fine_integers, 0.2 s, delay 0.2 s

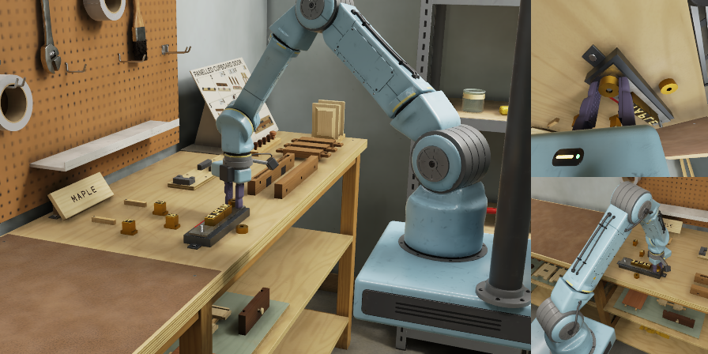R 548 -137 40, 0 2 -100, -88 47 1, 26. Base. Camera -49 1279 551, 33 -90 -28, -94 -35 1
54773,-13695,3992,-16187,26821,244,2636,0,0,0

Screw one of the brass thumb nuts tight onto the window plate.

55358,-13259,3985,-7577,30468,321,1447,2,-11,-2
